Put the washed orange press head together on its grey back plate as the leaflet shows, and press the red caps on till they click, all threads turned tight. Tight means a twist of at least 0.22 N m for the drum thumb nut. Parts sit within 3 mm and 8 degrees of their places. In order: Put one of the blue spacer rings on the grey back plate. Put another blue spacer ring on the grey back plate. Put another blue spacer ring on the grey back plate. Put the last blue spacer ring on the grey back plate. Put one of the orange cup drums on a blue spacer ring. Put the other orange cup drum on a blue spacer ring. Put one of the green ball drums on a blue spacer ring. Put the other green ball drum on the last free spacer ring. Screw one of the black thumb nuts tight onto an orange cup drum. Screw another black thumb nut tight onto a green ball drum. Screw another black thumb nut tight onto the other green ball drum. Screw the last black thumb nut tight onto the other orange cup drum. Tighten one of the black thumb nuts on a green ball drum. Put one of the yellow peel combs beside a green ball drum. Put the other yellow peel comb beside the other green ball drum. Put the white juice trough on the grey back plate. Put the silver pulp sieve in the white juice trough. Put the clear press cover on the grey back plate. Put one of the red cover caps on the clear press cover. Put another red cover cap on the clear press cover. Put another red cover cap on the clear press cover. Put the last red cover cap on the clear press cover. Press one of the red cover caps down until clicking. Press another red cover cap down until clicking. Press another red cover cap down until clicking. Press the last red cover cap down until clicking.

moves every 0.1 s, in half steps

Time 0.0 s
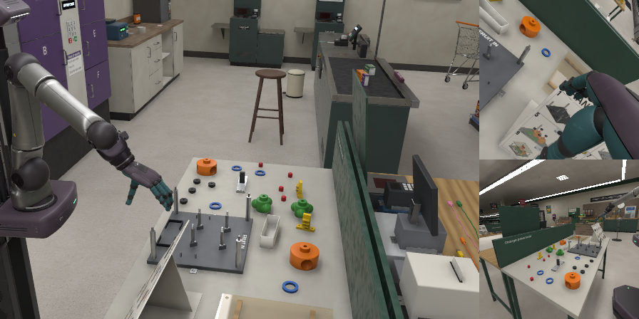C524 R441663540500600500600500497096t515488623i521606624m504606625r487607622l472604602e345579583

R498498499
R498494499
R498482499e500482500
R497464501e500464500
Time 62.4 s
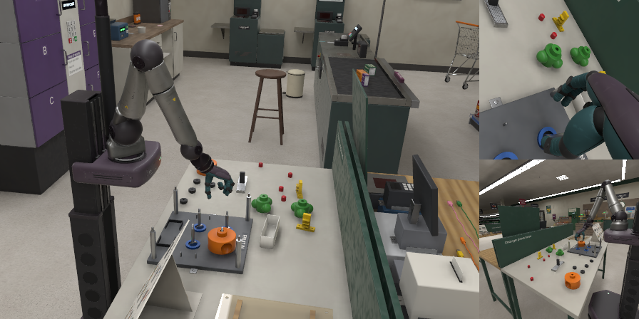C524 R487703634500600500583500556054t515512625i524581625m507582625r490540565l478540559e432570603

R475508636502428501500l501499501
R476510634500428500500
R475510636500428500500
R476510634503428499500
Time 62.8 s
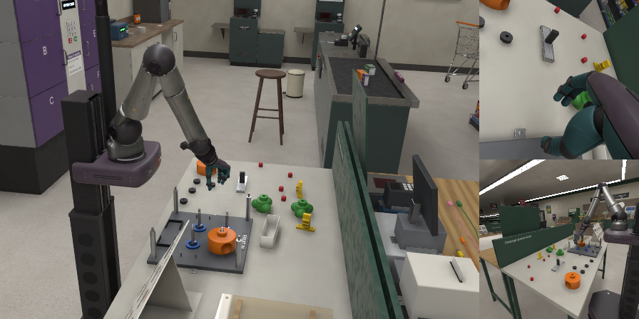C524 R483704657500600499552500585054t515512625i524581625m507582625r490540566l479539560e441573605

R474510635502428501500
R475510633502430501500
R473508632500430500500
R475508633500430500500e555518605
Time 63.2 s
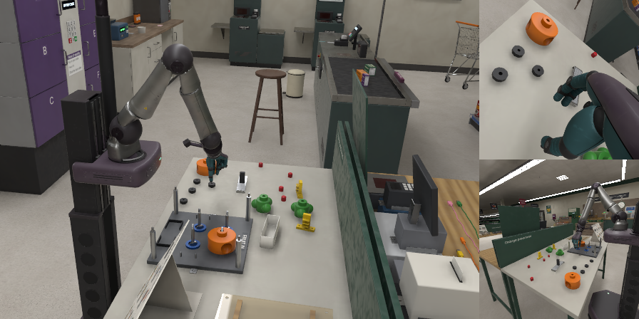C524 R480706680500600500513500599054t515512625i524581625m507582625r490540566l479539560e453575620

R475508633500428500500
R475510633500428500500
R475508633500428500500
R475508633500428500500e533536616
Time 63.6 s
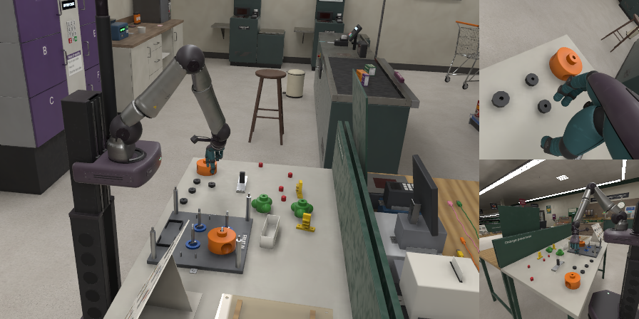C524 R476708703500600500471500596054t515512625i524581625m507582625r490540566l479539560e461579640

R475508633500428500500e526542616
R476510631500430500500e513544630
R474512630502430501500e493546648
R473512632503430499500e476550659
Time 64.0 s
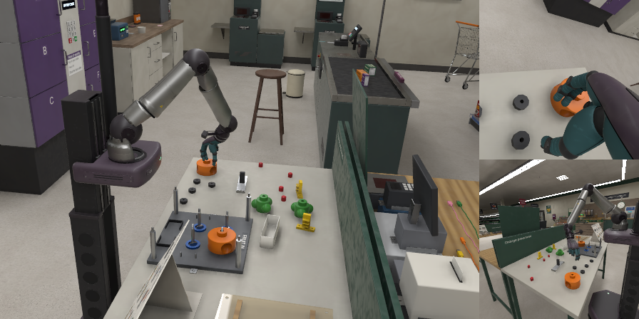C524 R473710726499600499434500575054t515512625i524581625m507582625r490540566l479539560e463586662

R473512632503434499500e465558657
R474512630501440498500e461564644
R477514621500454500500e463566622
R478518607500470500500e471566594
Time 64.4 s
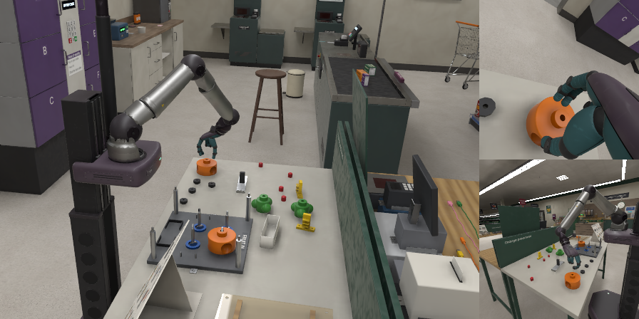C524 R469712745500600500414500551054t515512625i524581625m507582625r490540566l479539560e458596687

R484524581501484498500e477558572
R488528553e481546554
R493522524e487530534
R495512509
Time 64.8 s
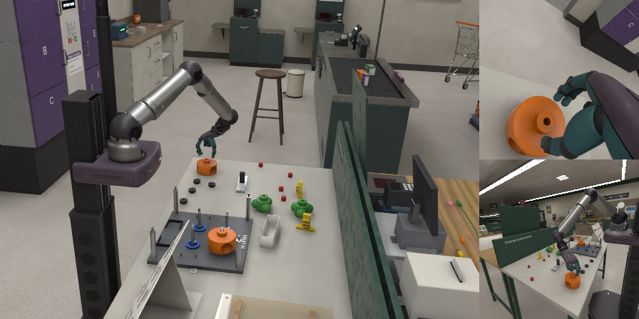C524 R467717757500600500411500545054t515512625i524581625m507582625r490540566l479539560e454604697

hold
hold
R498498499500500500500
hold
hold
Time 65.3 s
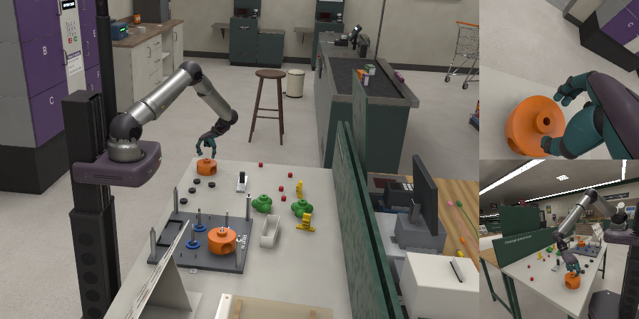C524 R467717757500600500411500545054t515512625i524581625m507582625r490540566l479539560e454605698

hold
hold
R498498496
hold
hold
R499498497
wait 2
R498512496t500505500i500495500m500495500
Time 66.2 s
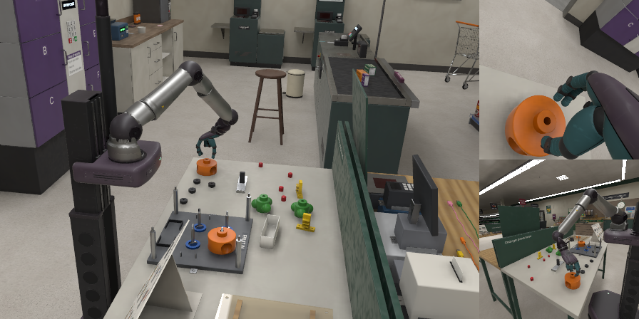C524 R468717757500600500411500545054t515512625i524581625m507582625r490540566l479539560e454605697

R499526495500498500500
R499534495i500495500m500495500
R499532497500500500500t500504500i500495500m500495500
R498522499t499504500i500495500m500495500
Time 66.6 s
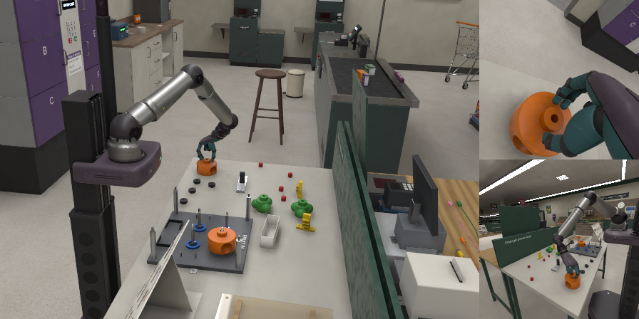C524 R468722756500600500411500545041t516518625i524574625m507575625r490540566l479539560e455608699

R498512499t499504500i500496500m500495500
Rt500505500i500496500m500495500
Rt500505500i500496500m500495500
Rt500505500i500496500m500495500
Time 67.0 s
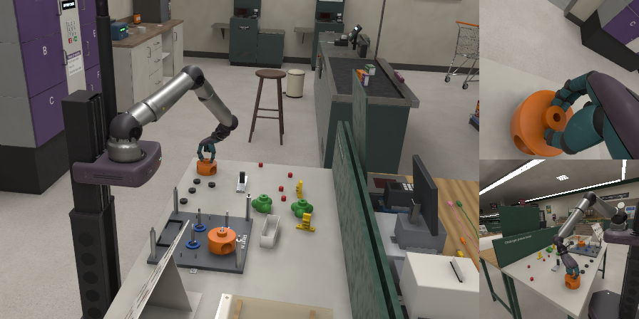C524 R468724756500600500411500545031t515523625i524569625m507569626r490540566l479539560e455609699

Rt500505500i500496500m500499500
Rt500506499i500498500m500497499
Rt501515496i499494498m499493497r500500498l500500498
Rt502524492i498489497m499488495r500500497
Rt502525491i498488496m499488495l501500497
R497490498t502525492i498486497m500487496r500500497
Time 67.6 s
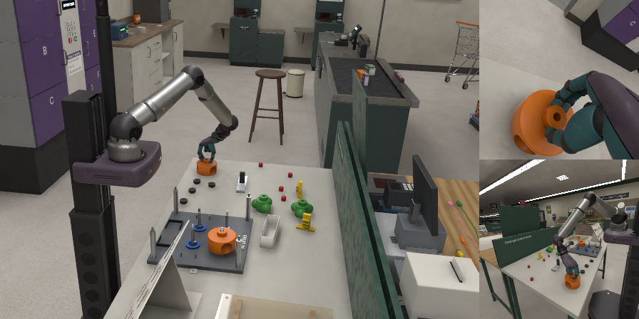C524 R468724756500600500411500545027t515526624i523569625m506567625r490540563l479539558e455609699

R498474496i499486496r500500497l501501497
R500454488500504500500r500500497
R504436472500510500500t503525492r500500497l500500498
R508426445500522500500r500500497l500500498
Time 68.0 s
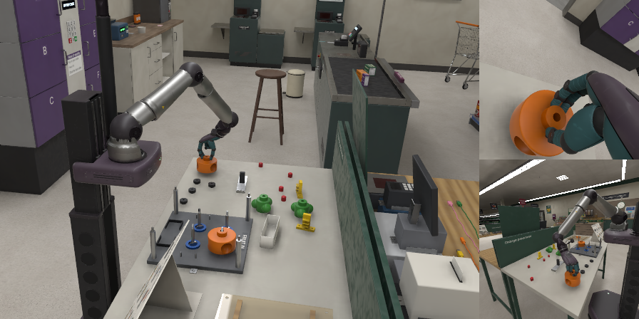C524 R468718755500600500412500547026t514526624i524568625m506567625r490540560l479540555e454604697

R515428417500538500500
R520436392500554500500e495402412
R524448378500566500500r499501498l500501498
R525458372500572500500
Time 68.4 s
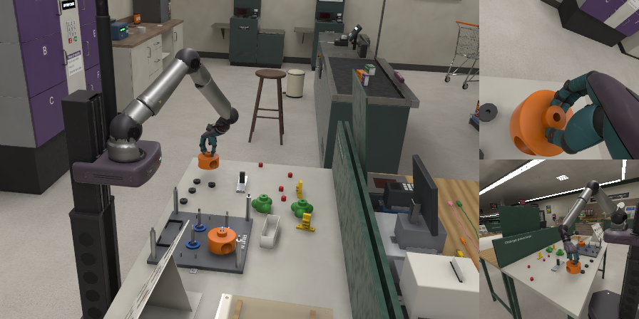C524 R471707739500600500428500569026t515526624i524568625m506567625r490540558l479540553e453588683

R525466367500576500500
R525472367500576500500r500502499l500501499
R526476365498576499500
R526478365498574499500
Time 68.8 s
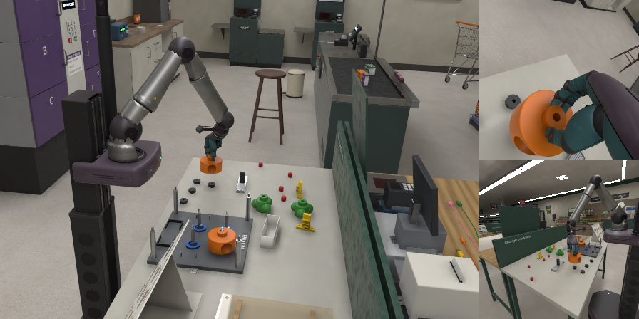C524 R476703717500600500465500594026t515526624i524568625m506567625r490542556l478541551e450576667

R526480365498574499500
R526482365500574500500
R526484365500574500500
R527484364500574500500
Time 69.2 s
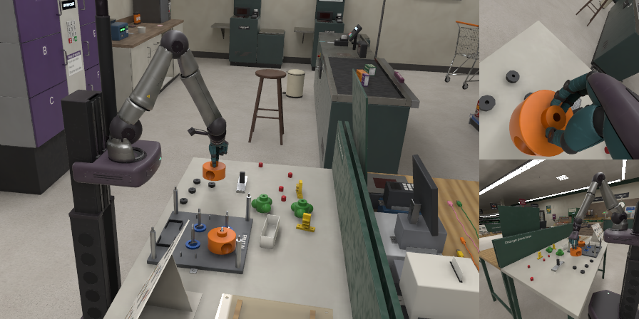C524 R481700694500600500509500600026t515526624i524568625m506567625r490542556l478542551e445569655

R526482365500576500500
R526482365500576500500
R526482365498576499500t504526492r500501500
R526484365497574501500
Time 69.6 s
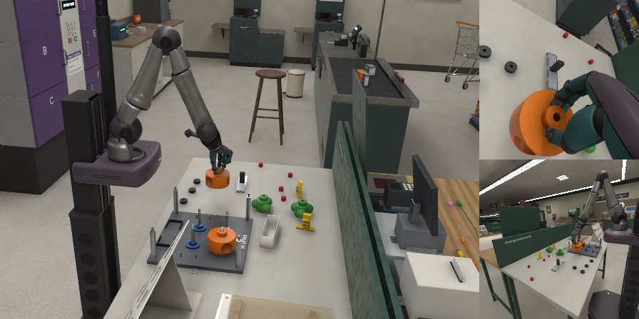C524 R485697674500600500546500589026t515526624i524568625m506567625r490542556l478542551e439565647

R526484365497574501500
R526484365500574500500
R526484365500574500500
R526484365500572500500
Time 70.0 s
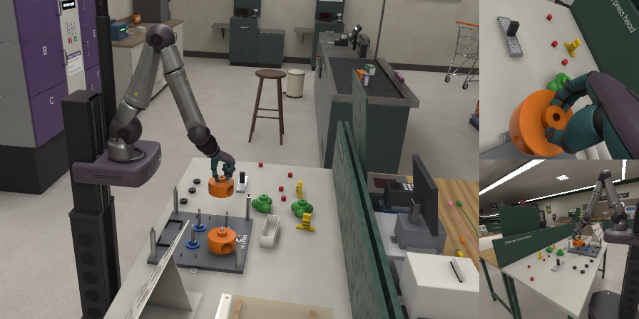C524 R490695648500600500583500556026t515526624i524568625m506567625r490543556l478542551e435563642

R525486367498568499500
R524488373498556499500
R522492388498540499500
R518500411498524499500
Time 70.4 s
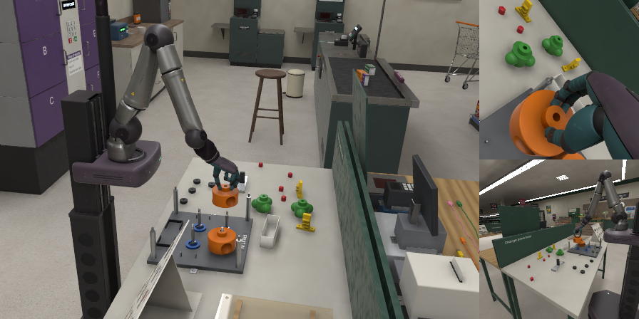C524 R495693627500600500597500524026t515526624i524568625m506567625r490543556l478542551e435563638

R511512440
R505516466
R500512484
hold
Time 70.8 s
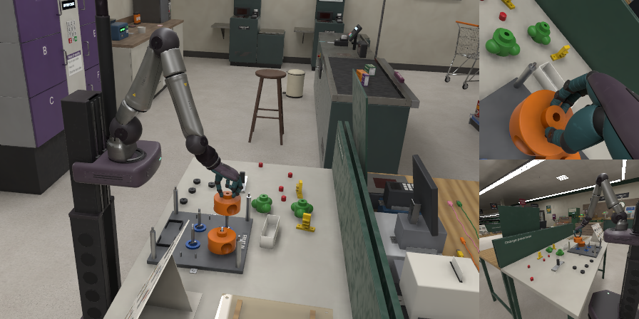C524 R497696619500600500598500519026t515526624i524568625m506567625r490543556l478542551e440565636

hold
hold
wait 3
R499498502
hold
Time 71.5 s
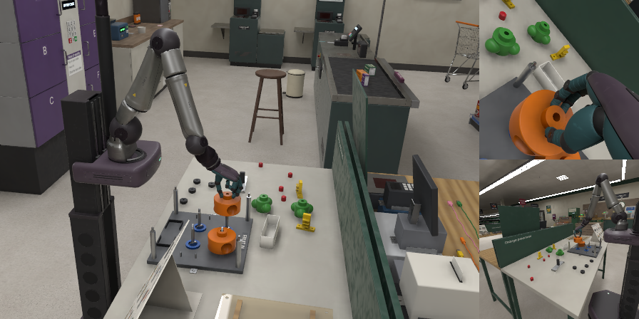C524 R497696619500600499598500519026t515526624i524568625m506567625r490543556l478542551e440566635

hold
hold
hold
R497502498501502498500
R496506495501504498500
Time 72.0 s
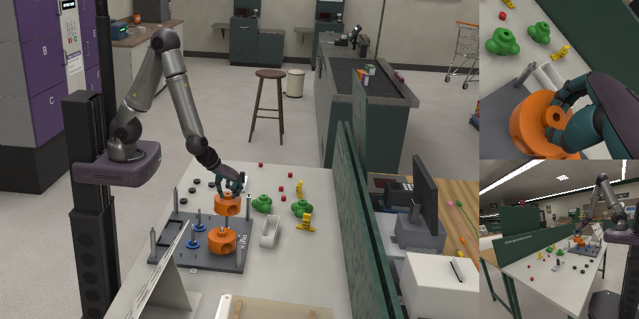C524 R497696619500600500598500519026t515526624i524568625m506567625r490543556l478542551e441566636

R496510495
R498514496498502499500
R498516499
R497518501
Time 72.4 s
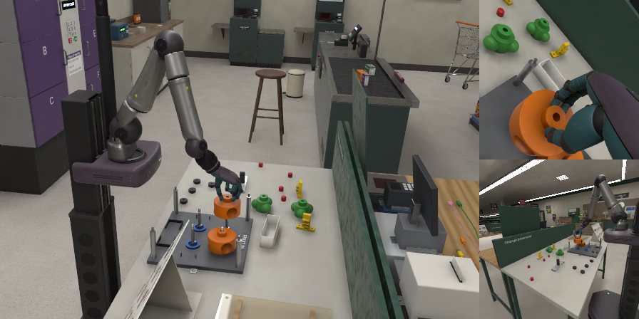C524 R497699618501600499598500517026t515526624i524568625m506567625r490543556l478542551e444567636

R497522501
R498530499
R498546499t504526492i497486496
R498558499
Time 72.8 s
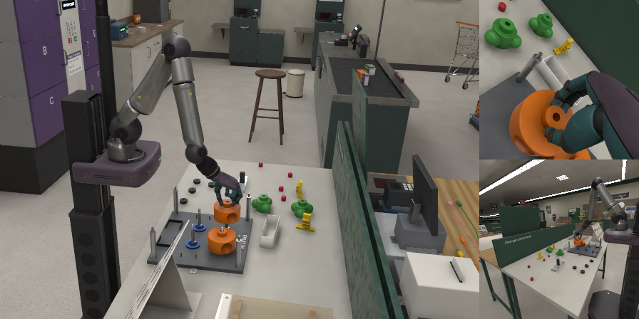C524 R497705618501600499598500517026t516526625i524568625m506566625r490543556l478542551e450571636

R498562499
R497558501
R497544501
R496532500
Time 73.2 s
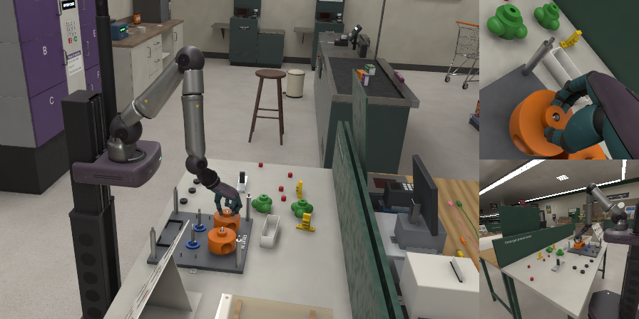C524 R497715618501600499598500517026t516526625i523568625m506566625r490543556l478542551e461579635

R497520498
R498514499
R498508499
hold
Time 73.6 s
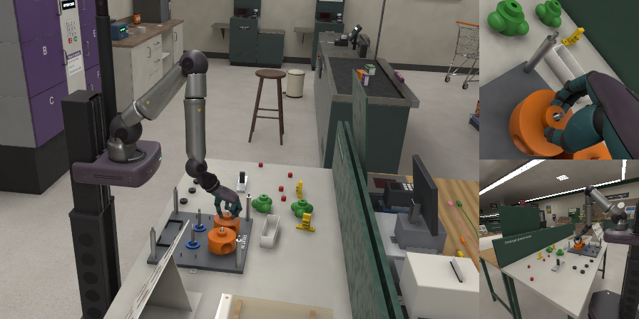C524 R497718618501600499598499517026t516526625i523568625m506566625r490543556l478542551e464582635

hold
Rt502519494i499489497m500491497
Rt500507499i499496499m500497499
Rt500499500i500501500m500501500
R497496501t500497500i500503500m500503500
R497480501t500495500i500505500m500505500
R501456503t500486500i500515500m500515500r500498503l500499504e459464507
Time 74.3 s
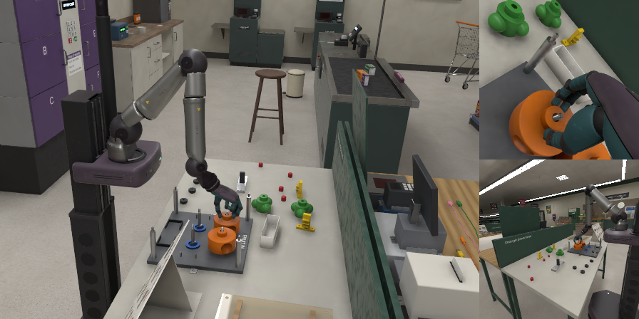C524 R497716618501600499598500517036t516521625i524572625m506571626r490543556l478542551e463582635

R514430508t500489500i500511500r500497504l500499503e432442510
R531414518i500506500m500508500r500498507l501498506e417436512
R561418535t499499500l500499503
R587432550r500499503l500500503
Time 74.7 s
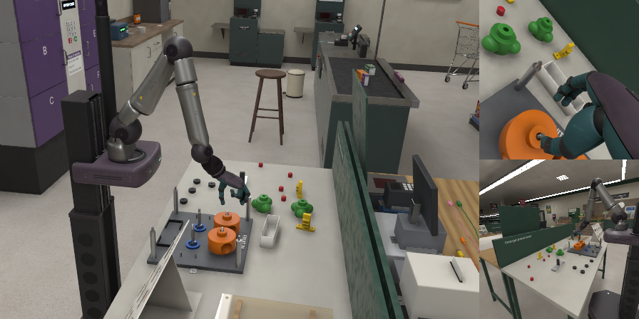C524 R501705621501600499598499517055t516512625i524581626m506582626r490540563l479539556e451572637

R608458562r500500502l500500502
R618480568500502500500r500500502l501499502
R621498570500506500500l501499502
R621510570500512500500r500500502e553538524
